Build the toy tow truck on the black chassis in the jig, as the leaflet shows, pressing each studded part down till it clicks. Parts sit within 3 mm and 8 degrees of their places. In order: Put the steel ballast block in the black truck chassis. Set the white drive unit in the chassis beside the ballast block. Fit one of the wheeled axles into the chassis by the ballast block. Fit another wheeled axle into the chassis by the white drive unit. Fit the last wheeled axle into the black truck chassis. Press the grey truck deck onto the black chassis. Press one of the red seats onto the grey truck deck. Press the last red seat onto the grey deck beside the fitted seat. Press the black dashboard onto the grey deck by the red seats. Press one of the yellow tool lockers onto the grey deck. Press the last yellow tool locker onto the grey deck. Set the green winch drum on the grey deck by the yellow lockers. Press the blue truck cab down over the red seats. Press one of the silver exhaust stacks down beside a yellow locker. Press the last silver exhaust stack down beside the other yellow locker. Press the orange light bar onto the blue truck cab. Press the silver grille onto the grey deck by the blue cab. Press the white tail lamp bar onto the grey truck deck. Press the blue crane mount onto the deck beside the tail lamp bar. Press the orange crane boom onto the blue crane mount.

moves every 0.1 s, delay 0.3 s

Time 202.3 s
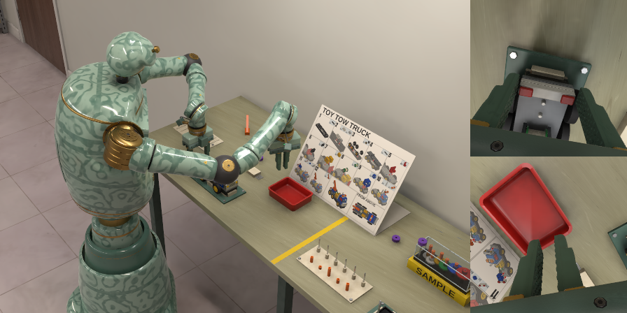C535 R537813678500600500405500467014e489777626 L462837719501600499579500562062e453772792

L500490500
L502480501
L512476508
L523479516
L534487524
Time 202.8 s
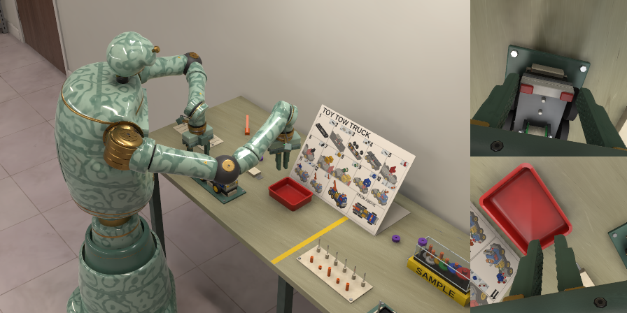C535 R537813678500600500405500467014e489777626 L463834719501600499579500562062e453771792

L540495527500500500484
L543499529
L544500530
L544501530
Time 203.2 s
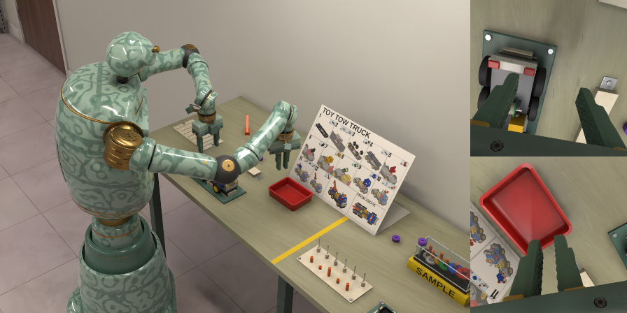C535 R537813678500600500405500467014e489777626 L474827727501600499579500562059e451764796

L544501530501501500500
L544501530
L544501529
L543502529
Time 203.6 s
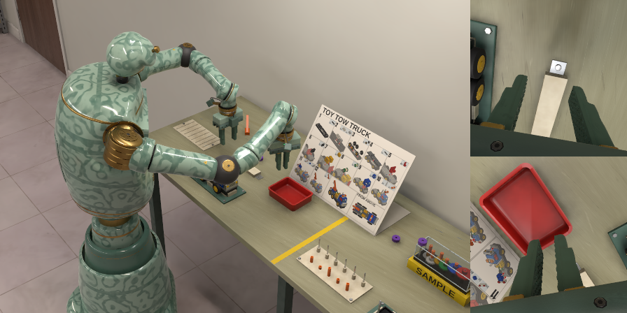C535 R537813678500600500405500467014e489777626 L493827739501600499579500561046e449764798

L543501530
L544501530
L544503528
L541508526
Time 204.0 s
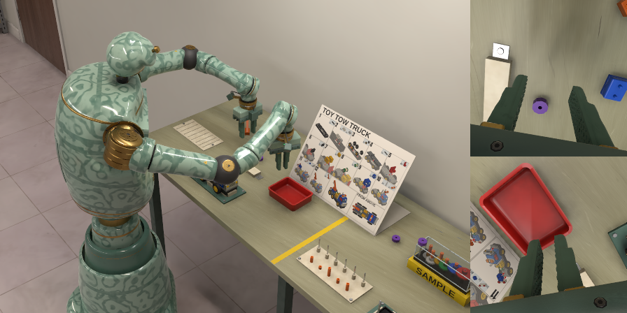C535 R537813678500600500405500467014e489777626 L511828751500600499579501561046e452765795

L534512523
L522514515501501499500
L512514507
L504510502
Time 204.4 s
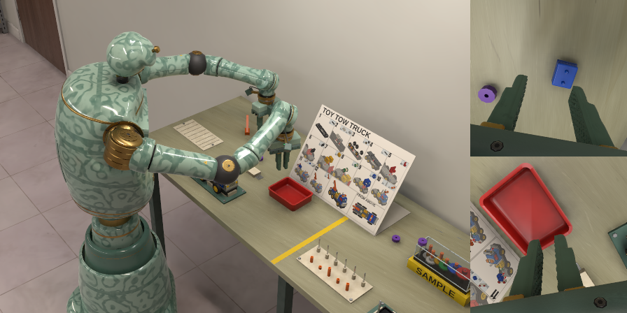C535 R537813678500600500405500467014e489777626 L529830762500600499579501561046e459767786

L501504500
hold
hold
L499510496501500501500
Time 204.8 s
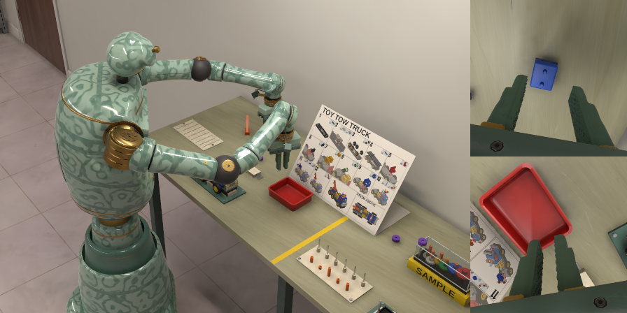C535 R537813678500600500405500467014e489777626 L534835765500600499580500560046e463770779

L499520493
L499523493
L499520497500500500492
L499515500
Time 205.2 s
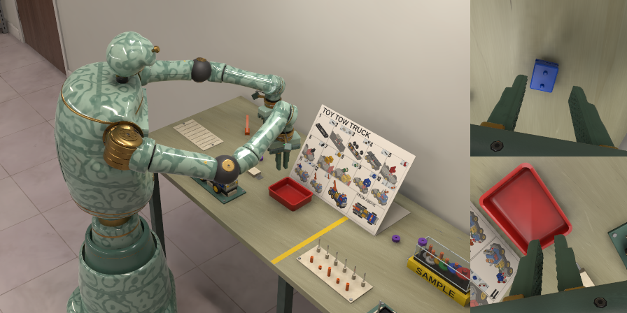C535 R537813678500600500405500467014e489777626 L534837765500600500580500560046e463770778

L499511500
L500506500
L500503500
hold
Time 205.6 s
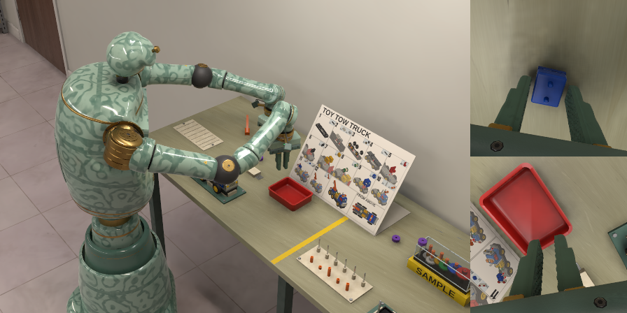C535 R537813678500600500405500467014e489777626 L534845764499600500580500560038e464775775

hold
L499499500500500500462
hold
hold
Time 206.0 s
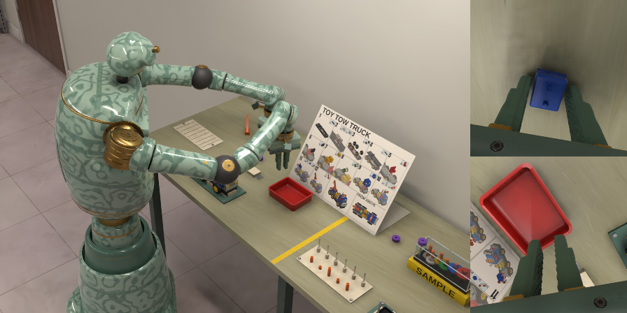C535 R537813678500600500405500467014e489777626 L534847763499600500580500560038e464776774

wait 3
L499490499
L498479498
L492467493
L483461487
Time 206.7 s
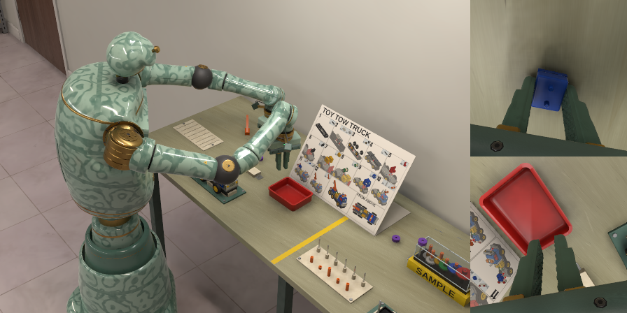C535 R537813678500600500405500467014e489777626 L534847764499600500580500560029e464776774

L472465479500500500500
L464473473
L459481470e486486522
L458488468499499501500
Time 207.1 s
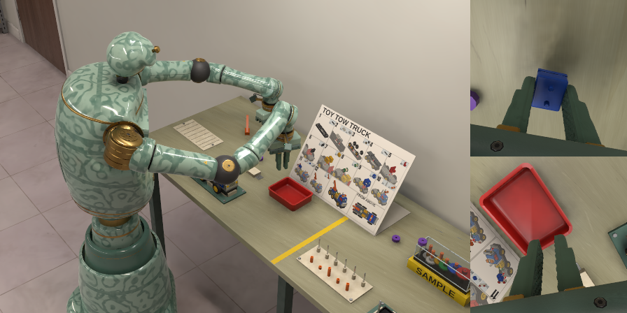C535 R537813678500600500405500467014e489777626 L530835761500600500580500560029e461771781

L456493467
L455496467
L456497466
L456498466
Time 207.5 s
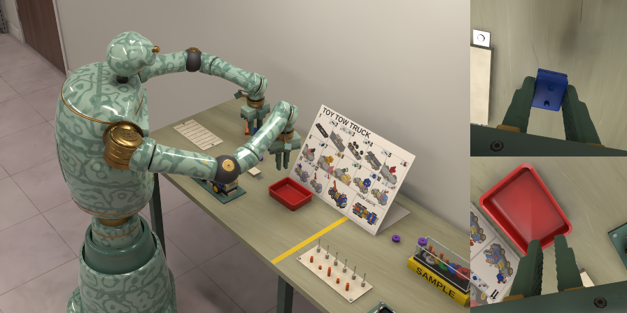C535 R537813678500600500405500467014e489777626 L515826749501600501580499560029e455765791

L456498466500499501500
L456499466
L456500466
L457502467
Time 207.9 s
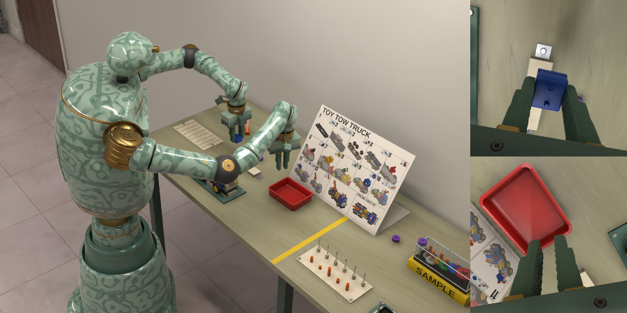C535 R537813678500600500405500467014e488777626 L496825736501600500579499561029e453763794

L459505469
L464508472499499500500
L474510480
L485511489
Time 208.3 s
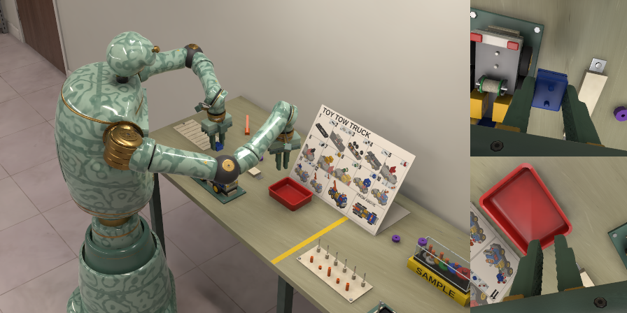C535 R537813678500600500405500467014e488777626 L478825723501600501579499562029e455762791

L493507496
L498503499
hold
hold
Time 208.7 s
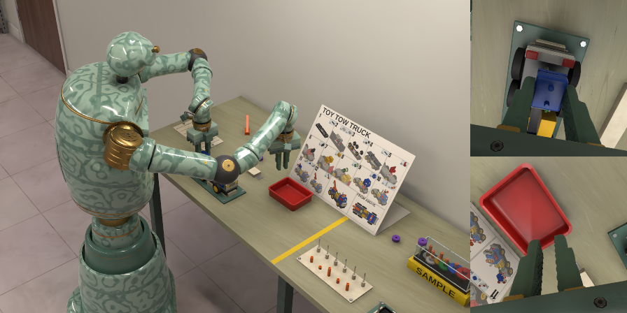C535 R537813678500600500405500467014e488777626 L467829714501600500578499562029e459765786

L501500499
L501502498
L501509498
L500515499
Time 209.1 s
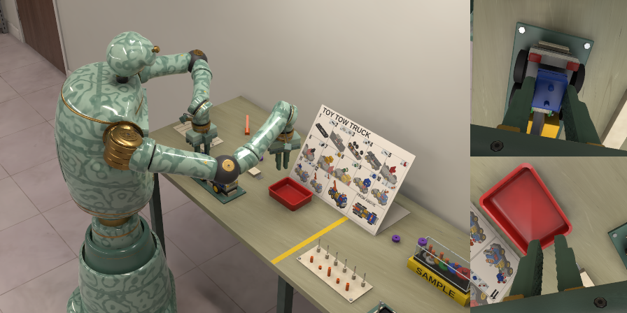C535 R537813678500600500405500467014e489777626 L466830714501600500578500562029e459766786

L500514500
L499508500
L499506500
L500507500
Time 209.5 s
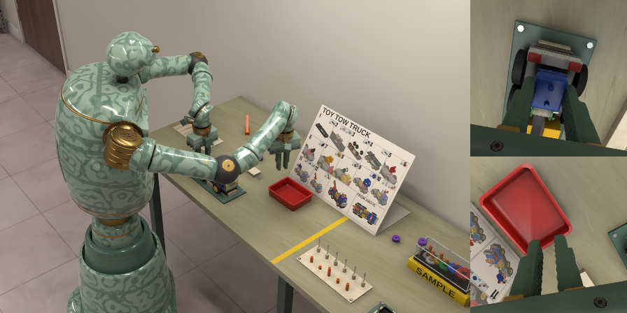C535 R537813677500600500405500467014e488777626 L467833713500600500578500562029e459768785

L500507500
L500510500
L500512500e496512500
L500513500
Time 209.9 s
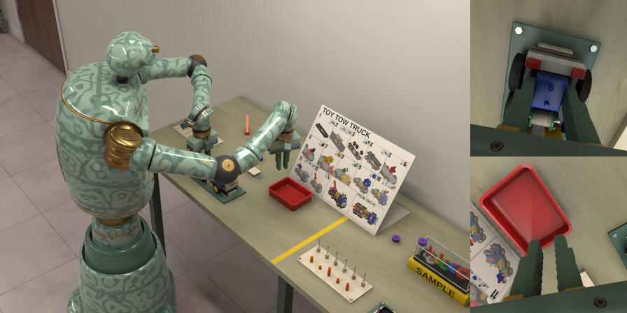C535 R537813678500600500405500467014e488777626 L467836713501600500578500562029e458770785

L500513500
hold
hold
L499507500
